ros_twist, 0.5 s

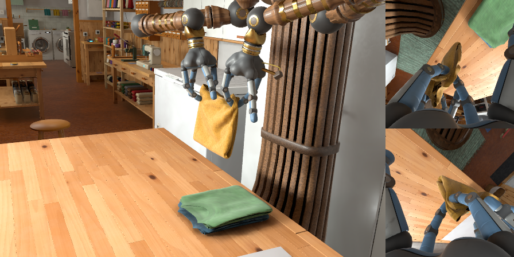R 469 33 1147, -3 24 -97, 27 94 22, 195, tips 0 -142 158, 12 -1 176, 0 120 173, -12 1 175. L 446 195 1157, 4 -28 -96, 29 92 -25, 195, tips 0 151 152, 13 -1 178, 0 -121 173, -10 1 176. Base. Camera 1270 1188 1440, -53 -80 -28, -84 54 3

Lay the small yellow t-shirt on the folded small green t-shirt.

right_twist: {linear: {x: 0.000, y: 0.000, z: 0.000}, angular: {x: 0.00, y: 0.00, z: 0.00}}
right_gripper: {position: 0.195}
right_thumb: {thumb_x: 0.000, thumb_y: 0.000, thumb_z: 0.000}
right_index: {index_x: 0.000, index_y: 0.000, index_z: 0.000}
right_middle: {middle_x: 0.000, middle_y: 0.000, middle_z: 0.000}
right_ring: {ring_x: 0.000, ring_y: 0.000, ring_z: 0.000}
left_twist: {linear: {x: 0.000, y: 0.000, z: 0.000}, angular: {x: 0.00, y: 0.00, z: 0.00}}
left_gripper: {position: 0.195}
left_thumb: {thumb_x: 0.000, thumb_y: 0.000, thumb_z: 0.000}
left_index: {index_x: 0.000, index_y: 0.000, index_z: 0.000}
left_middle: {middle_x: 0.000, middle_y: 0.000, middle_z: 0.000}
left_ring: {ring_x: 0.000, ring_y: 0.000, ring_z: 0.000}
cmd_vel: {linear: {x: 0.002, y: 0.022}, angular: {z: 0.000}}
